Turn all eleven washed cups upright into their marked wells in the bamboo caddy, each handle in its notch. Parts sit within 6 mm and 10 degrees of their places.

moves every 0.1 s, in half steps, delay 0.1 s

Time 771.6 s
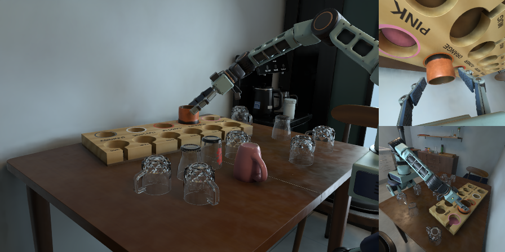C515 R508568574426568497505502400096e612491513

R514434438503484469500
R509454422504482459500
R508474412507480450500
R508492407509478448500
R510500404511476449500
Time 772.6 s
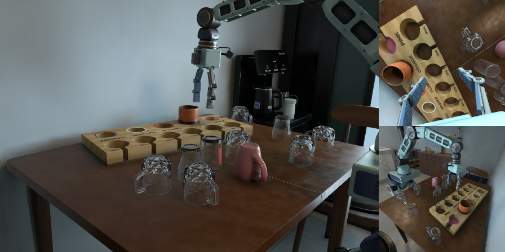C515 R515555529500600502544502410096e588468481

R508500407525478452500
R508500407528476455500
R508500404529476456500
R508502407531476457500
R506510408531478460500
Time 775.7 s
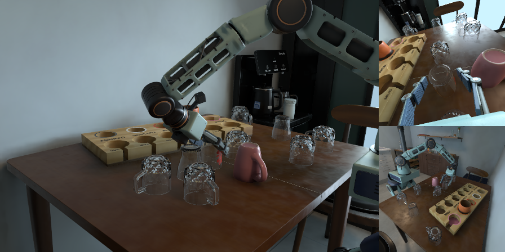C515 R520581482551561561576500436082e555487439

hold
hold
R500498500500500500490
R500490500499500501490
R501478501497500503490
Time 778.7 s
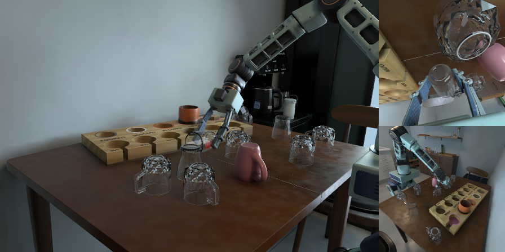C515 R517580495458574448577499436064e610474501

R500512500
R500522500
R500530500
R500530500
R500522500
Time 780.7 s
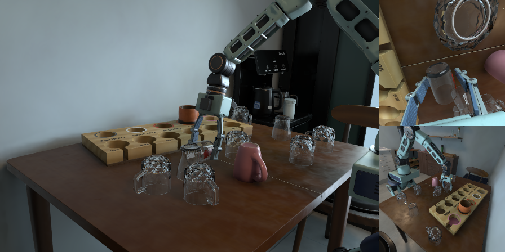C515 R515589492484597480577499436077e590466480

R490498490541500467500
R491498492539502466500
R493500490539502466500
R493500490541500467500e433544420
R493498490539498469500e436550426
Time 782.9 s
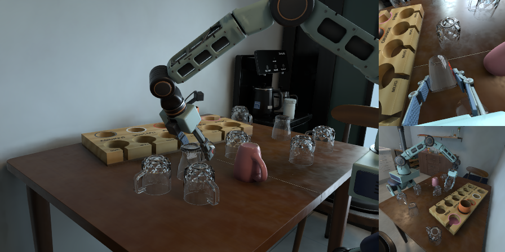C515 R511588488537582543576499436067e558483443

R499488499482500516500
R499480499471500524500
R499476499462500530500
R500474497459500533500
R499472499459502533500
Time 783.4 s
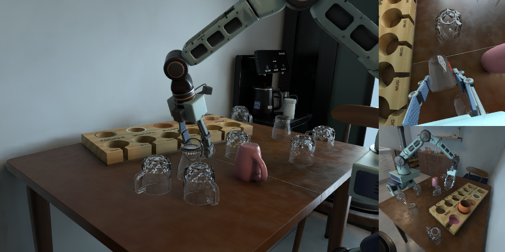C515 R511584487521595525577499436067e568471451

R494468503462504533500
R490458516468510530500
R486444528472518526500
R481442543478528523500
R475450557483536520500
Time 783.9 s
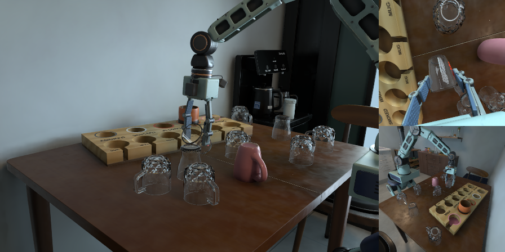C515 R509574490493599492571500430067e585461466

R468464567487542518500
R467484571487546518500
R465496575489548523500
R468498575492548526500
R468498575495548526500
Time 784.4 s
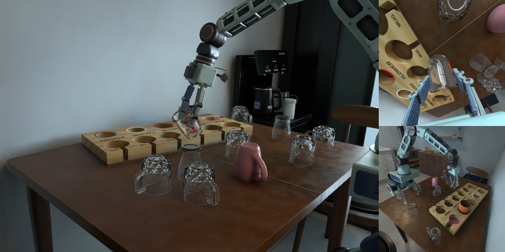C515 R500566508469594486538499408067e590463475

R465500575496548524500
R465500575499548524500
R467498577500548525500
R468498578503550525500
R467498577506550525500
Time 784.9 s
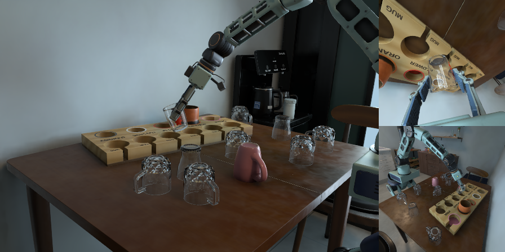C515 R490566529445584503494499400067e592465481

R465498575509548525500
R468498575510548524500
R471500570510544521500
R475496557511536517500
R481496543510528513500
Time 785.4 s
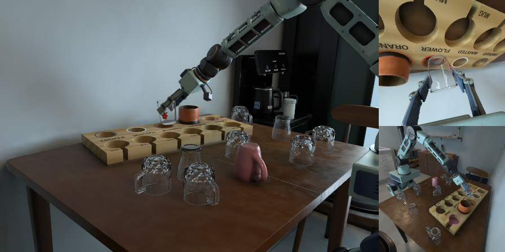C515 R482566550436569535451499413067e587469482

R486496526509518508500
R493498513504510504500
hold
hold
hold
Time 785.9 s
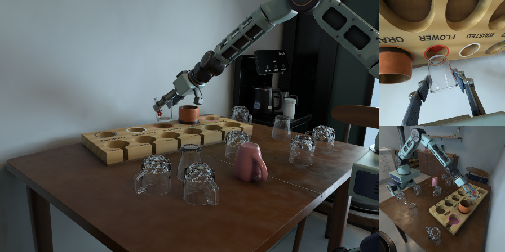C515 R479566557438563548438499421067e581472479

hold
hold
R499504499
R499510499499500501500
R500518500497500503500
R501524499496500504500
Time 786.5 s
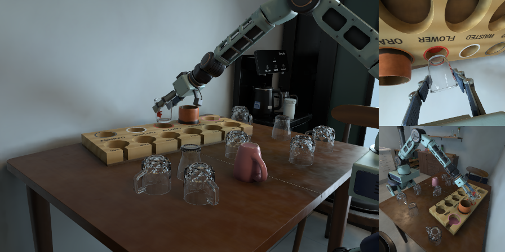C515 R479567556438562548438499422067e581473480

R501532499
R500534500
R500532500
R500528500
R501524501
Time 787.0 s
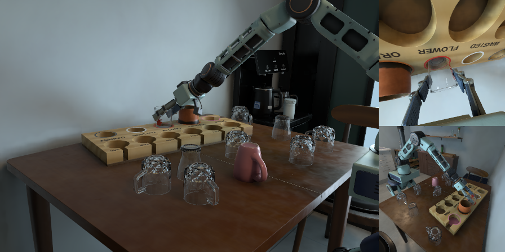C515 R479576556437562547438496422067e582477487

R499520499
R501512499
R501506499
hold
R500502500
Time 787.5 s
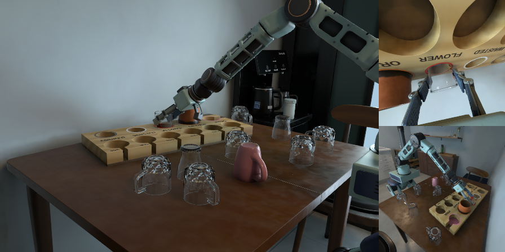C515 R479579556437562547438496422067e582480490

hold
hold
hold
R500500500500500500512
hold
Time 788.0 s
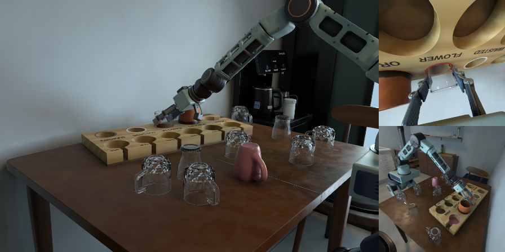C515 R479580556437562547438496421067e582480490

hold
hold
hold
R507490496
R513478490
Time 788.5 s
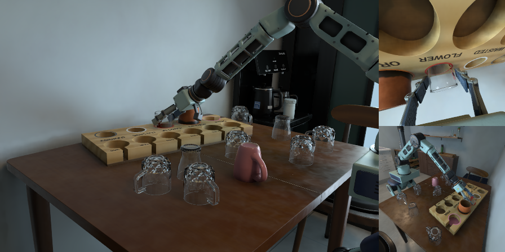C515 R479579556437562547438496421079e582480490

R522460480499502499500
R529454467494504494500
R527466462491506489500
R517484460487508485500
R510490462486510483500
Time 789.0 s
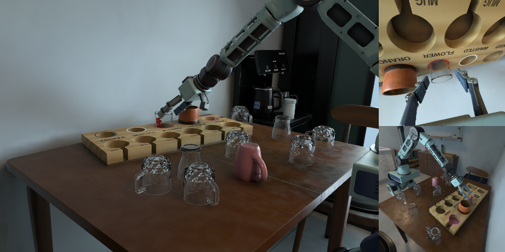C515 R485571549442568545436496424079e583470479

R510488456483512480511
R512492439476516473500e437520387
R516498423469520466500
R521500419464524465500
R520500416462524465500
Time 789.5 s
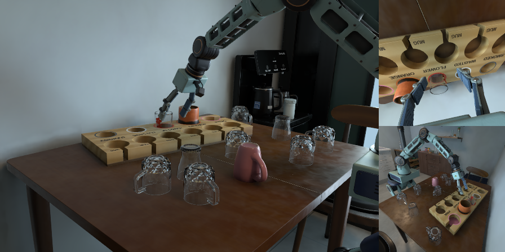C515 R489569533466588534425496434090e567471450

R522502415459522465500
R520504414456522468500
R519502415456524471500
R519502415455522472500
R519502412452522475500
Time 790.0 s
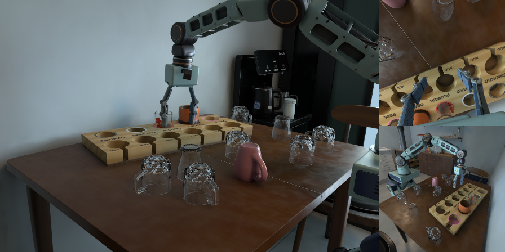C515 R495568510497600501411498454090e561480450

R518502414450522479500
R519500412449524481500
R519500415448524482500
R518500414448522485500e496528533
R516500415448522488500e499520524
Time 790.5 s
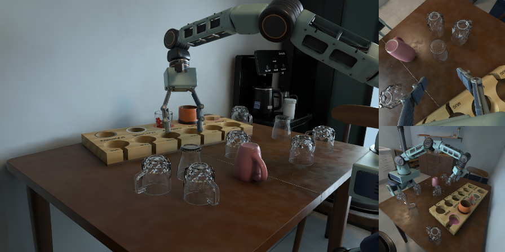C515 R500568487511589456403499475090e558489461

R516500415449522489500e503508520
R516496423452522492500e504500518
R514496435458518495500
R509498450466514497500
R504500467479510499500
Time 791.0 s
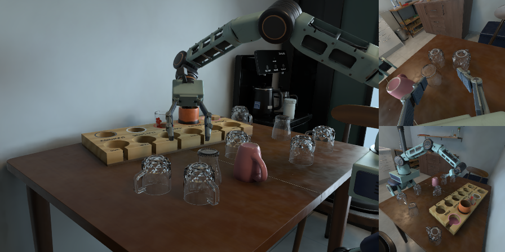C515 R504567466505562421400500494090e559490465

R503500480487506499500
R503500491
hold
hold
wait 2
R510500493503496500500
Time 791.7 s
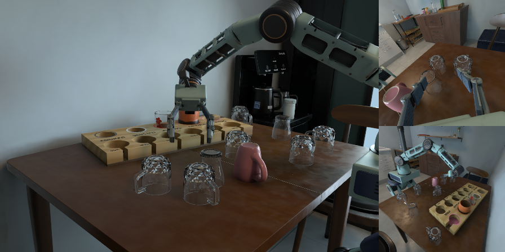C515 R504567463502555417400501498090e560490466

R521500484504492501500
R532500476507488501500
R541500470511486500500
R544500467511486500500
R541500470510486501500
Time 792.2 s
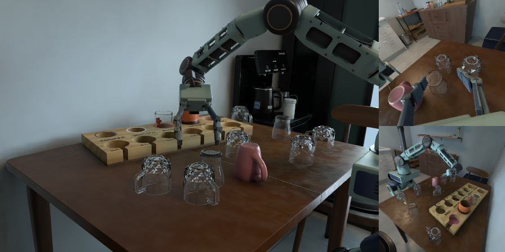C515 R511567458508559420401500490090e561483461

R530502481506488500500e505480472
R517500489504492499500e500492480
hold
R501500499
hold
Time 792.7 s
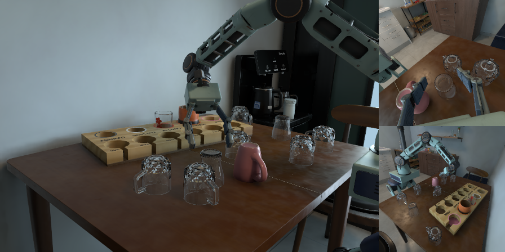C515 R518568453514564424402501482090e563478454

R500500500
hold
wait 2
R500508500
R501516499
R501528499
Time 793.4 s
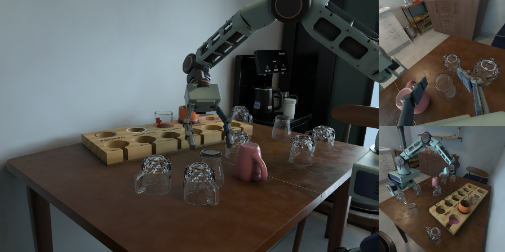C515 R518569453515564424402501482090e563478454

R500538500
R500540500
R500536500
R500524500
R500516500501500501460
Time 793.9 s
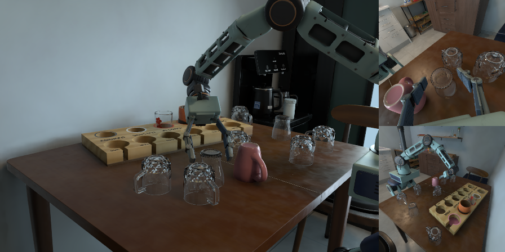C515 R518578453515564424402501482090e560483456

R500506500501500501460
R500500500500500500460
R500500500500500500460
hold
R500500500
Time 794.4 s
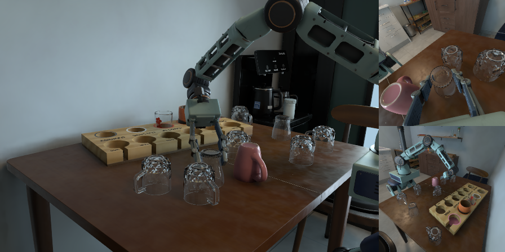C515 R518579453514564424402500482057e560483456

R500498500500500500490
R500490500500500500490
R500478503503500500490
R500464511513500501500
R500456520524500504500
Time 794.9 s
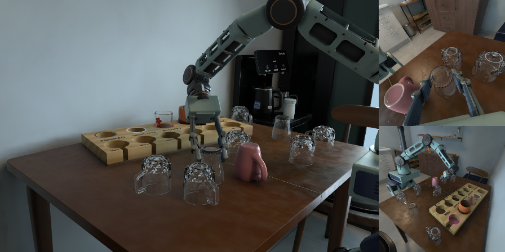C515 R518576453514566426402501482057e561482456

R499460530537498508500e532444450
R500472540545498508500e535444439
R500486542551498508500
R499498547552498509500
R499502547554498511500
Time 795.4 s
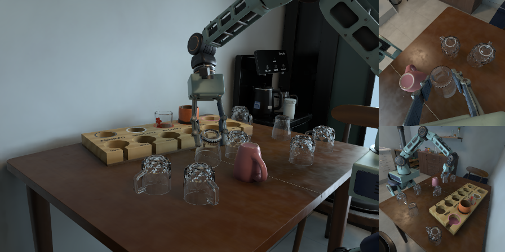C515 R518569463509590457402501481057e570467443

R499500547554498511500
R499498547554498511500
R500500548557498511500
R499500547554498511500
R499500547554498511500e519502423
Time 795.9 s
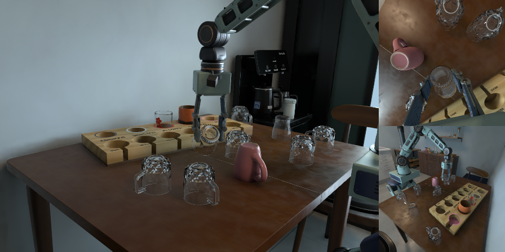C515 R518569476499600506402500479057e580459426

R498500548555498512500e511516412
R499502547555498512500
R499510544554498511500
R498522542551498511500
R497534537545498511500
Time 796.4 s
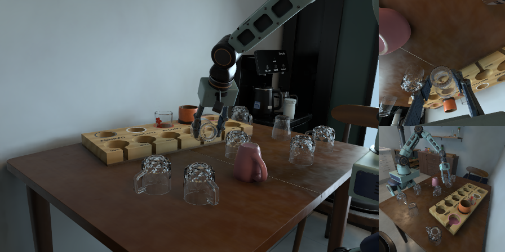C515 R518571488487584553403500477057e582464404

R500542531537500508500
R500540523526500505500
R502532513516500504500
R501518504507500501500
hold
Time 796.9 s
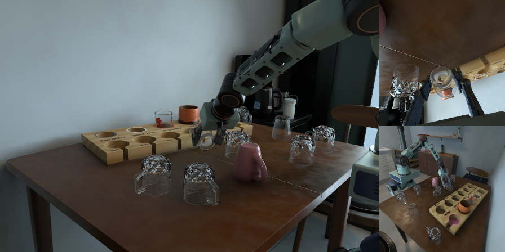C515 R518580495482567572403500476057e574485385

hold
hold
R500504500
R500512500
R499522501
R500528500
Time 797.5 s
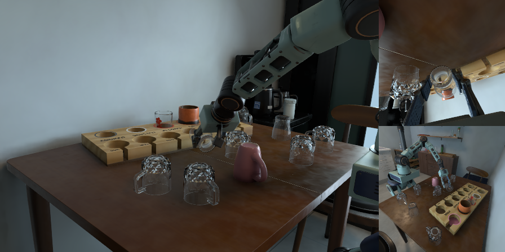C515 R518582495482567572403500476057e573487385

R500528500
R500522500
R500514500
R500510500500500500527
hold
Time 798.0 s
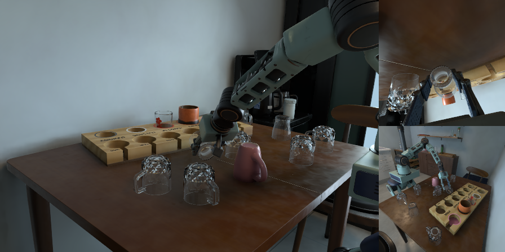C515 R517588495482567572403500476057e570491385

hold
hold
hold
hold
hold
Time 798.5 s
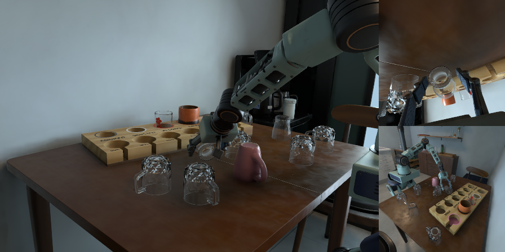C515 R517589495482567572403500476084e570492385

R501500501493500499500
R500500506484500496500
R497502511473500493500
R496502516460500489500
R496498518452500489500
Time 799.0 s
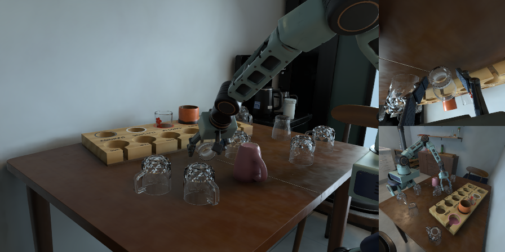C515 R517589496485575564403501476084e569482395

R495496520449500489500
R495496520449498489500
R495496520448500488500
R495496520448500488500
R493498518446500489500
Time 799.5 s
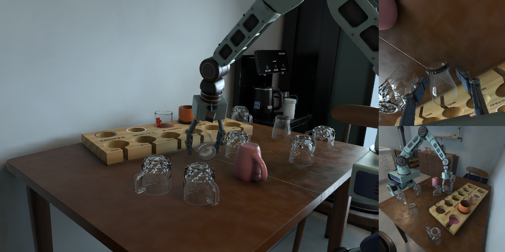C515 R516589501495597524403501476084e570467436

R496498518446500489500
R496500518448500488500
R494500517448500488500
R496500516450500488500
R497500514456500490500
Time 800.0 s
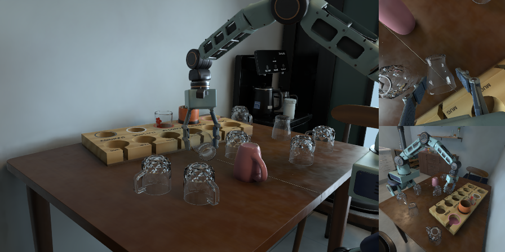C515 R514587506507597476403501476084e566481467

R497502511466500492500
R499502507477500495500
R500504503486500497500
hold
hold
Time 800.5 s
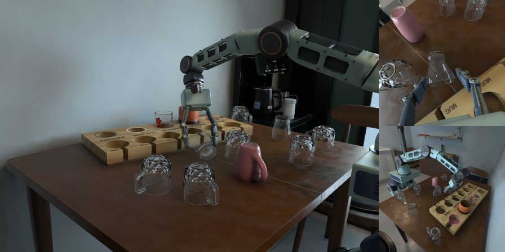C515 R513587509513586450403500475084e564501484

hold
hold
hold
R500500500500500500477
hold
hold
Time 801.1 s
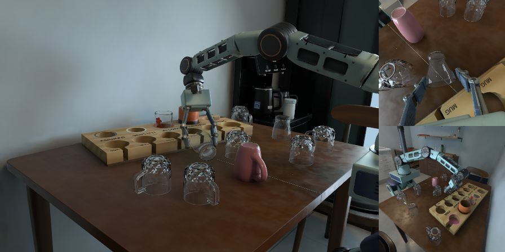C515 R513587509513585450403500476079e564502485

hold
hold
hold
R497498500503500500500
R497492500511500503500
R499482501524500507500
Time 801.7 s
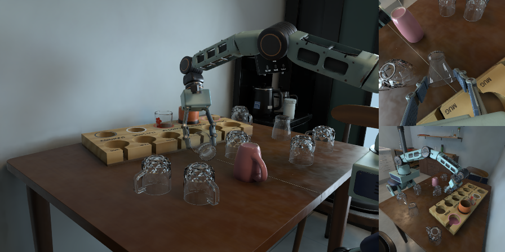C515 R513587509513586451403500476075e564502484

R501472501538500510500
R500468503545500511500
R500468503551500511500
R501472504552500512500e522416392
R500476503552500512500e523432394
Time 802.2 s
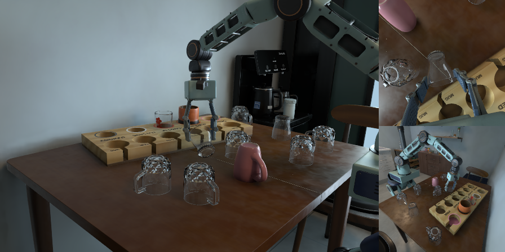C515 R513580510503599489403500476074e568476464

R497476506552500512500
R492472509550500509500
R477460512544498510500
R459440522534494508500
R444426529527490507500
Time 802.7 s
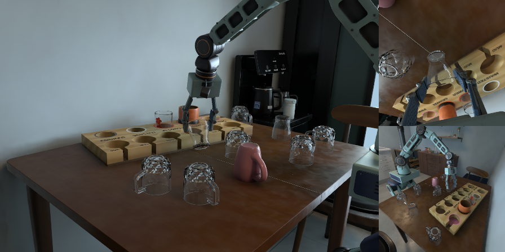C515 R510571512491594533403500474074e573463439

R431424536521488507500
R415434540521486507500
R406452547523484508500
R397474550526482511500
R392488553527482512500
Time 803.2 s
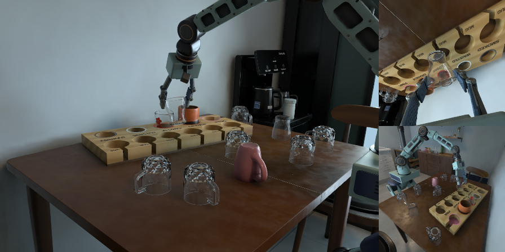C515 R488555523480584550407500462074e569467436

R389500553528480514500
R394512550526480514500
R406520545521482515500
R427528537517486511500
R449530526511490508500
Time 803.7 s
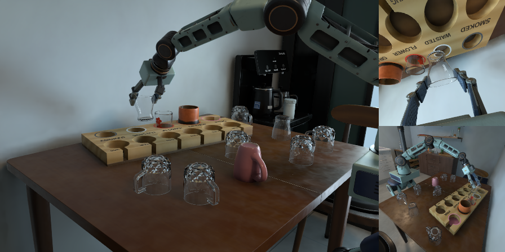C515 R460557536462568563415500448074e557485442

R469526514507494507500
R486518506
R496508501
R499500501500500500500
hold
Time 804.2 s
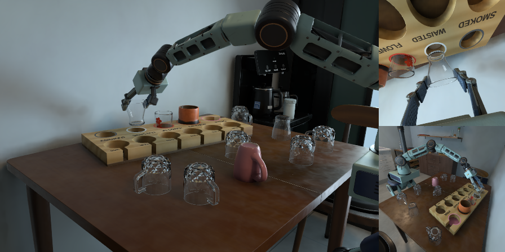C515 R454562539457564564417500445074e553493445

hold
hold
R501504499501500501500
R501510499500500503500
R501518499500500506500
R500524500500500506500
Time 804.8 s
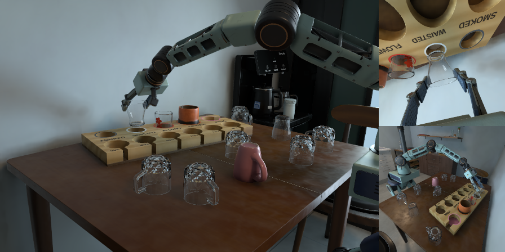C515 R454563539456563564417499444074e552493444

R500530500
R501534499499500501500
R501532499
R500528500
R499522499
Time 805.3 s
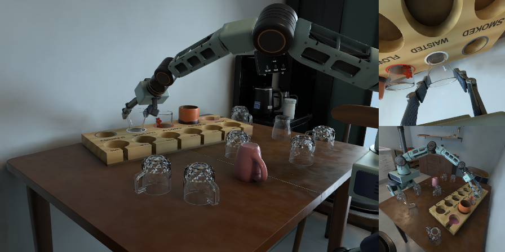C515 R454571539454562564417496445074e551496444

R500516500
R501512499
R500508500
hold
hold
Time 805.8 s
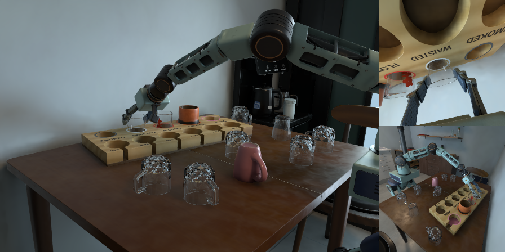C515 R454576539454562564417496444074e550499443

hold
hold
R500500500500500500511
hold
hold
hold
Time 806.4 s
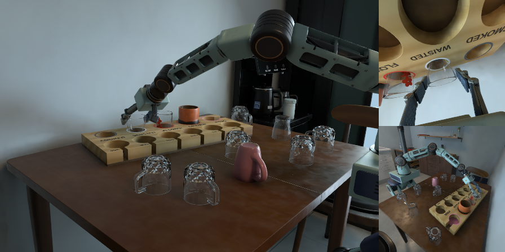C515 R454576539454562564417496444085e550499444

R503496497
R508486491
R517470483
R528456477497498497500
R549456484490492493507
